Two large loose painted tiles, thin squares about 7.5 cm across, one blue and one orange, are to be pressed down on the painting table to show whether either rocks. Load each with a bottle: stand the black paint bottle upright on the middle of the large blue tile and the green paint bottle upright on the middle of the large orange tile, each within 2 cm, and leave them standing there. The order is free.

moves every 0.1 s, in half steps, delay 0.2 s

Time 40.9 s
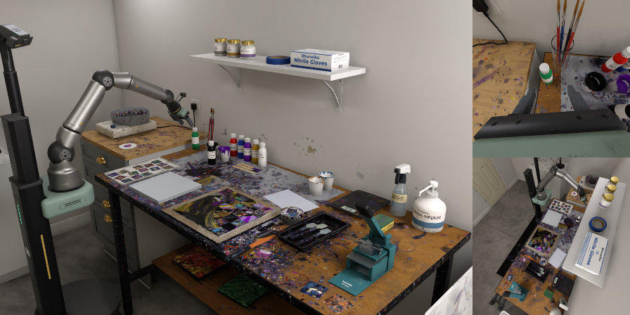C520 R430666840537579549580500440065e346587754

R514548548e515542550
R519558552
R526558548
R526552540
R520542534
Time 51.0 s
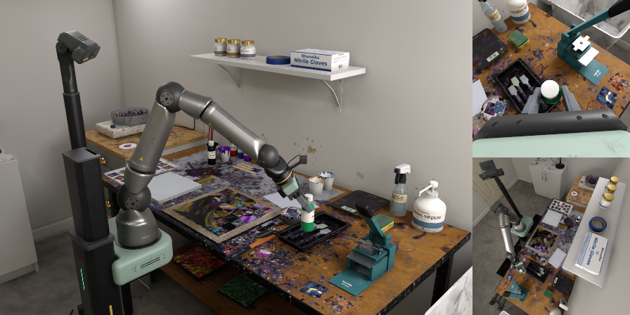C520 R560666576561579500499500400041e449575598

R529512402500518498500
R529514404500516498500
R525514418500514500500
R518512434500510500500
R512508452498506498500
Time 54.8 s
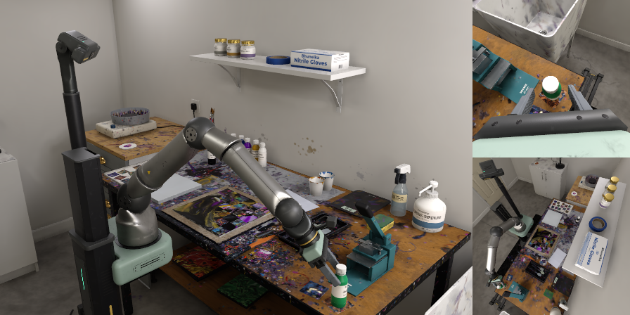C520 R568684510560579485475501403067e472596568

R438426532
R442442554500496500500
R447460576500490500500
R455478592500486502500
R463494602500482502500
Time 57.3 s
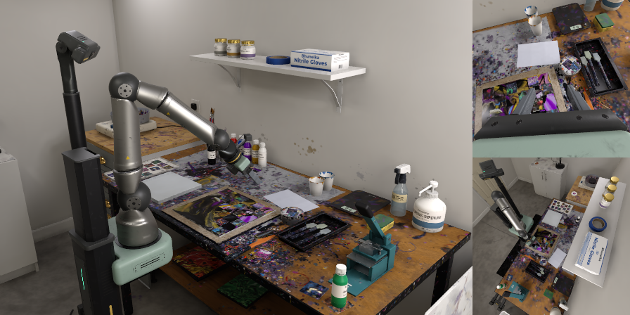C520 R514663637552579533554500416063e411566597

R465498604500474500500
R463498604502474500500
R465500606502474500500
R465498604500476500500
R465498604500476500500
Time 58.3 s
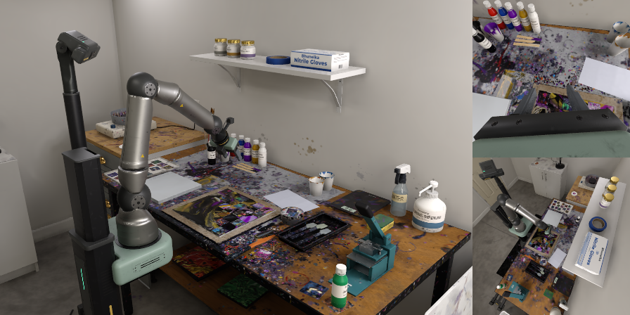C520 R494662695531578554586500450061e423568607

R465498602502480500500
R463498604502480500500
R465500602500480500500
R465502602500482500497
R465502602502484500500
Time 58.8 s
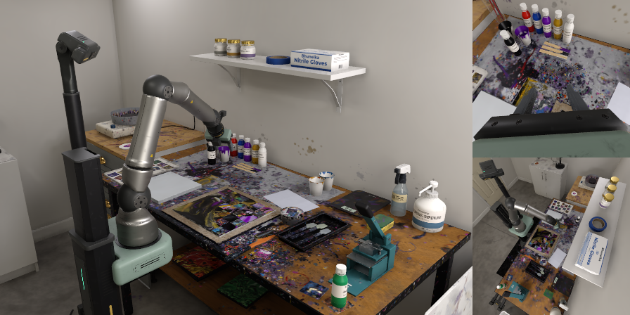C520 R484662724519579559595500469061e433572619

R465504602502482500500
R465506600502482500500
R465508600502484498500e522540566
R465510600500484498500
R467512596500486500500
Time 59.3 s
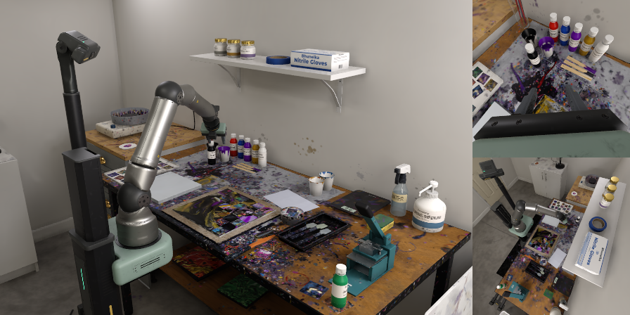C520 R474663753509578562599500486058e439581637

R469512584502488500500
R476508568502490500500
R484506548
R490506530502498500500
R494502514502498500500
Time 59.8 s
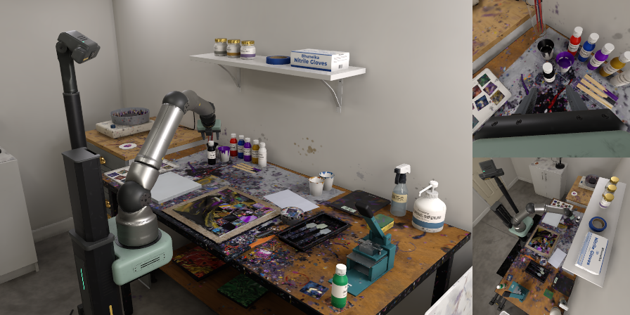C520 R466666776502578562600500497058e442594655

hold
hold
hold
R502508512
R502520526
R500534542
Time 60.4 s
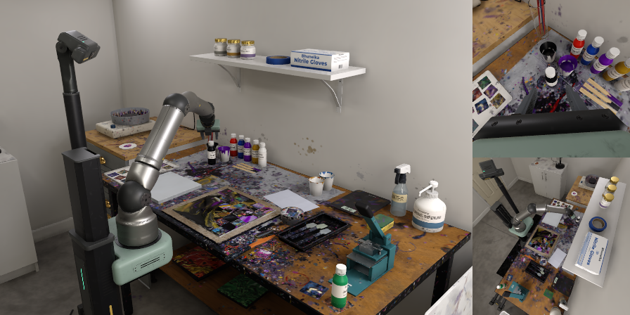C520 R465667779501578563600500498058e442596658

R500540552
R500542554
R500538548
R502528534
R500518522500500498460
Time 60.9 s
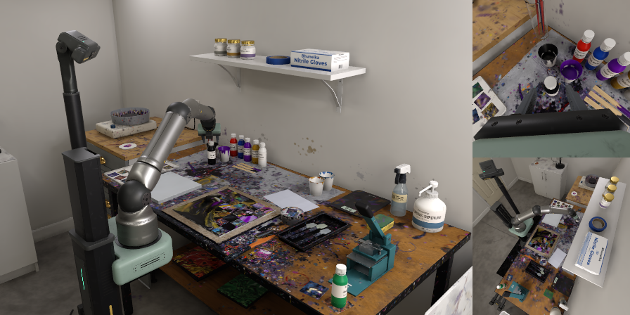C520 R465676790501578562600500498058e442609668

R500508512500500498460
R500506506500500500460
R500502502500500500474
hold
hold
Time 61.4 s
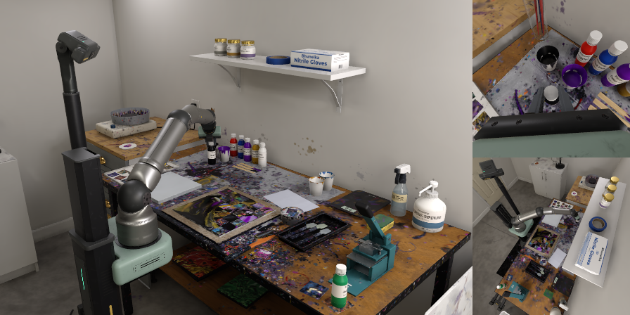C520 R465680796501578562600500498026e442616674

R500502500
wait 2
R500490498
R500474496
R500452490502500502500
R500438480
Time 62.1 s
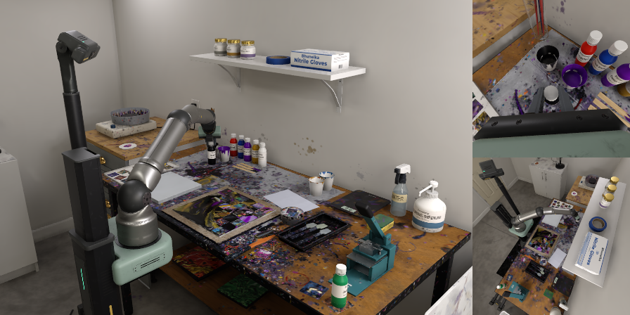C520 R465680796501578562600499498026e441616674

R500432468e504452464
R500434458
R504444458
R502458464
R502474474
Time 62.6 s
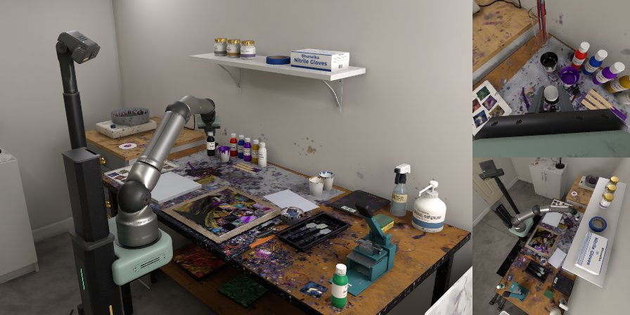C520 R465664789501578563600500498026e442604665

R502484482
R502492490
hold
hold
hold
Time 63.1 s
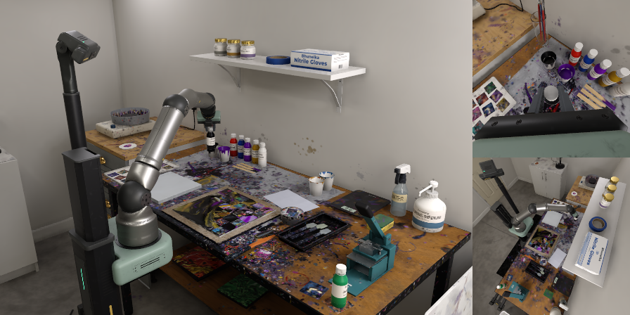C520 R466657782501578563600500498026e441597659

R500500498
R504500486
R512500468500502500500
R520500442500506502500
R529500422500510502500
R533500408500512500500
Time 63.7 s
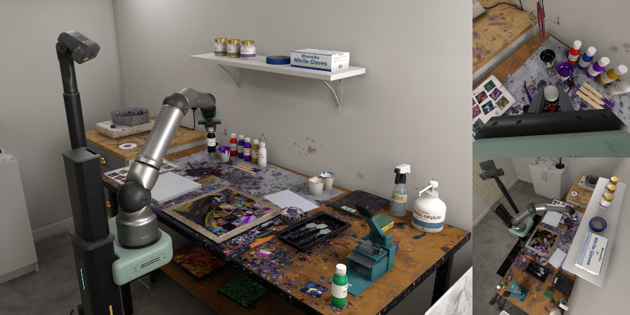C520 R467657779501578563600500498026e442595656

R535502404498514500500
R537502400498516500500
R537500400500514500500
R537500402500514500500
R539502402498516500500e486470436
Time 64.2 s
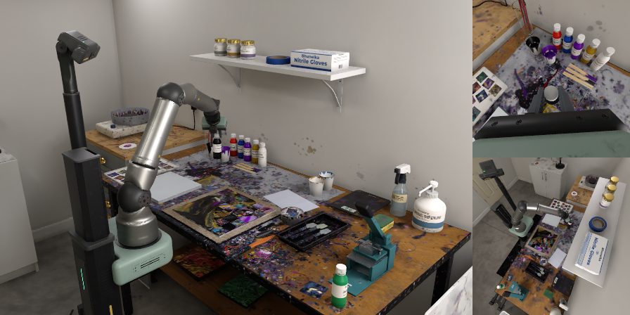C520 R476658754509578562599501485026e440581638

R537502400498518500500
R537500400498518500500
R537500402500518500500
R537500400500518500500
R537500400498520500500
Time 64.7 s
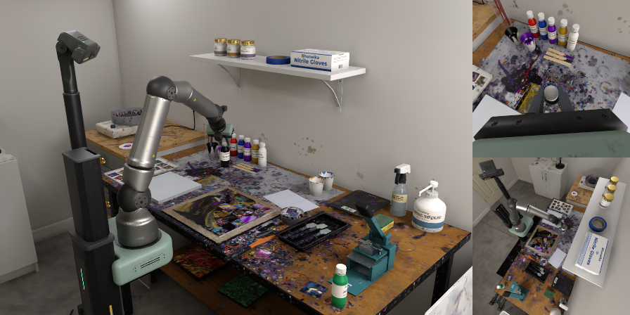C520 R486658726519578560595500470026e434573620

R539500400498522500500
R539500400500524500500
R539500398500524500500
R537500400498524500500
R539500400498526500500
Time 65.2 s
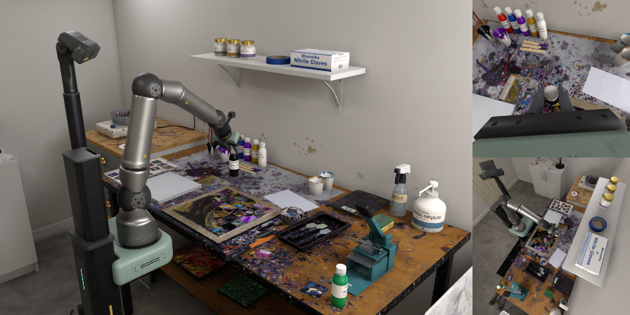C520 R497658698530578555587500451026e425568608

R539500400500528500500
R539500398500528500500
R537500396500528500500
R537500398500528500500
R537502398498528500500
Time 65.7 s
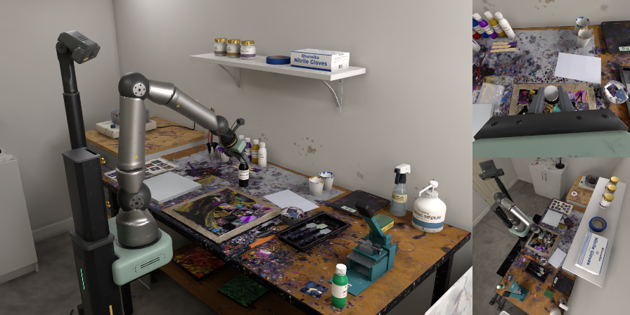C520 R508658669543578545572501431026e416567601

R537502396498530500500
R537500398500530500500
R537500398500530500500
R537500396498530500500
R537500396498528500500
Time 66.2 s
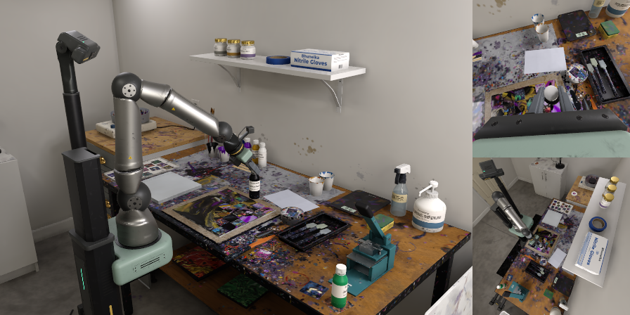C520 R518658641554578532550501413026e413566598

R537500396500528500500
R537502396500528500500
R535502398500526500500
R535502398500524500500
R535504396498524498500
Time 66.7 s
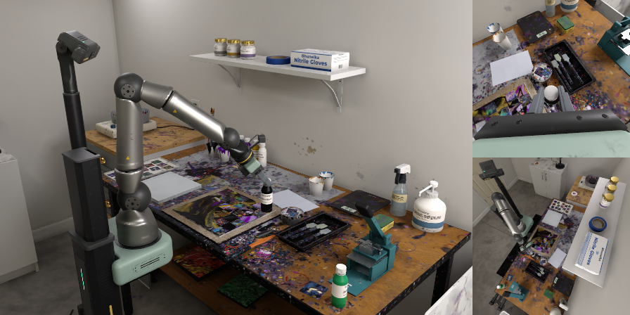C520 R529659611560578515524500403026e416567597

R535506396498524498500
R535508398500524500500
R535510398500524500500
R533512400500522500500
R531514404500520500500e546512478
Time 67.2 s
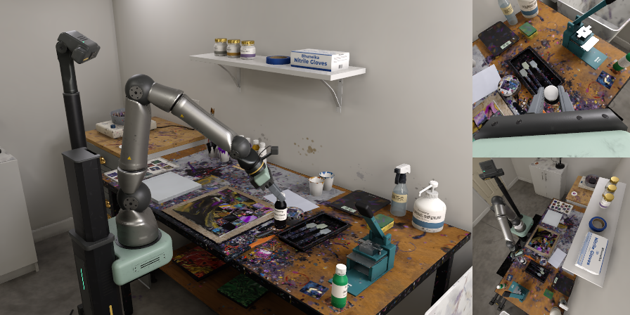C520 R538660583562578501501500400026e425568595

R529514416498518498500e542512476
R522512432498514498500
R514508454500508500500
R508506470500504500500
R504502486
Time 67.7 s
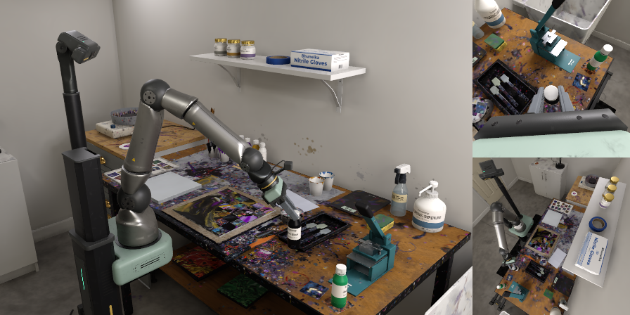C520 R547664558561578490483500401026e438571590

R502502496500502500500
R500500500
hold
R500498498
R504502486
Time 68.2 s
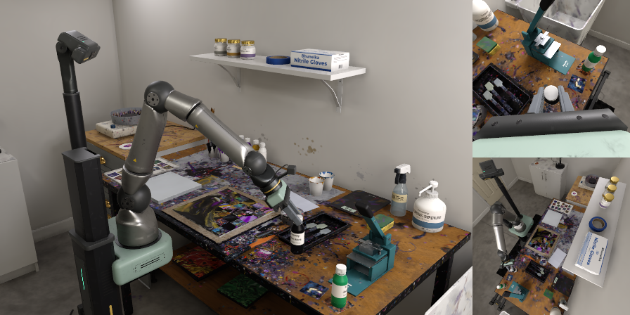C520 R548665554561578488481500402026e440572589

R510506470
R518508444
R525510424
R531516412
R531520412
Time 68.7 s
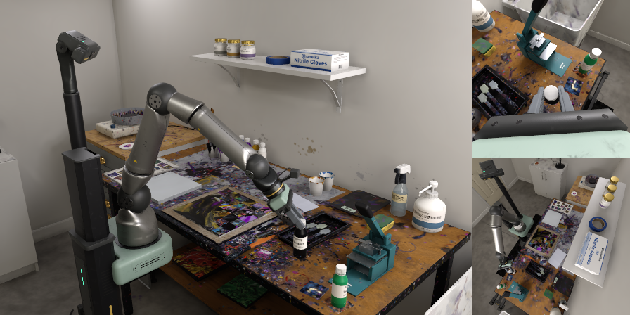C520 R550666547561578488481500402026e444573585

R523530426
R516538448
R508540474498500498500
R502536492
R498526500
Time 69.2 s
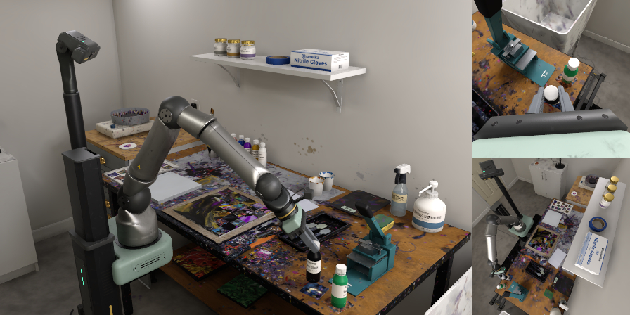C520 R557674526561578488481500402026e454581572

R500518502
hold
R500502500
hold
hold
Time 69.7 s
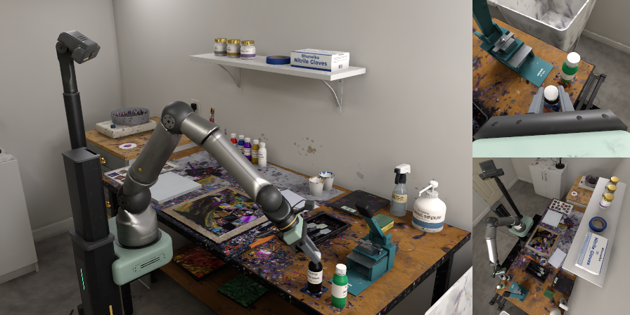C520 R558680525561578488481500402026e456584568

R500502502500500500527
hold
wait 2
R498498500
R490488502
R480474504
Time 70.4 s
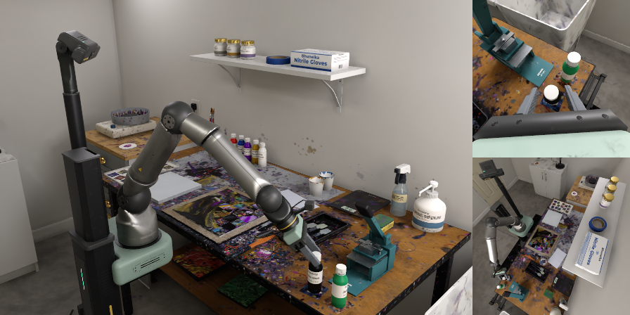C520 R558680525561578488481500402053e456584568

R466456506e460474516
R456442508500500500505
R446430510
R444428512500498502537
R450438510
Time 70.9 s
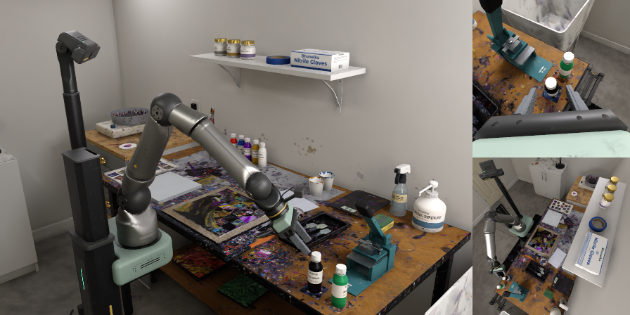C520 R549669527562578488481500402058e447578572

R462450506502500500522
R474464504
R482478504
R492490502
R498496500
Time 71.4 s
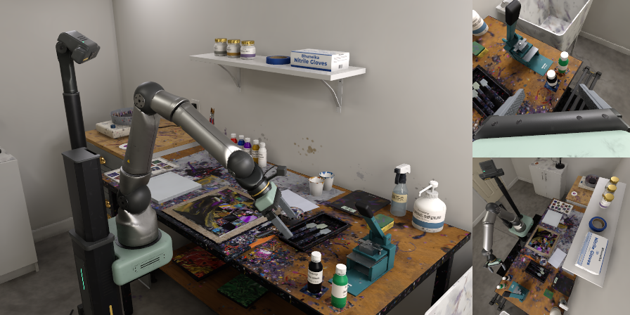C520 R538655529562578488482500402110e434571581

hold
hold
hold
hold
hold
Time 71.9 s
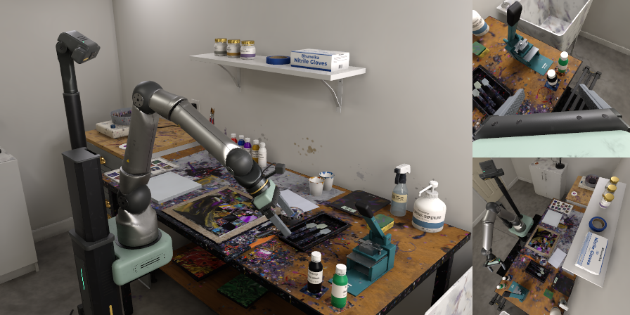C520 R537654529561578489482500402110e433571582

hold
hold
hold
hold
hold
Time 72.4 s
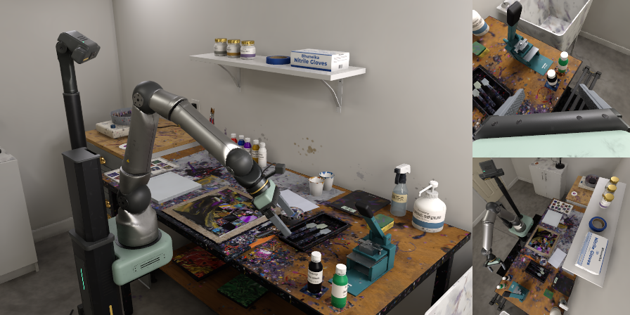C520 R537654529561578489482500402110e433571582

done
